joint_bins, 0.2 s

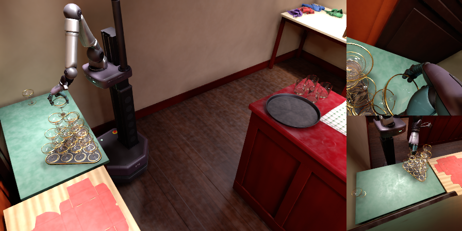R joints -21 20 8 130 105 -38 -51, 422 86 350, 0 -1 -100, 81 -59 1, 81, tips 16 -2 125, 24 95 125, 6 94 125, -10 42 56, -22 42 51. Torso joints 836. Base. Camera 893 1605 1483, -53 -53 -66, -71 70 0

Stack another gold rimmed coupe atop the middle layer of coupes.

117 134 136 122 134 118 134 176 128 128 128 128 128 128 128 128 128 128 128 128 128 128 128 128 128 128 128
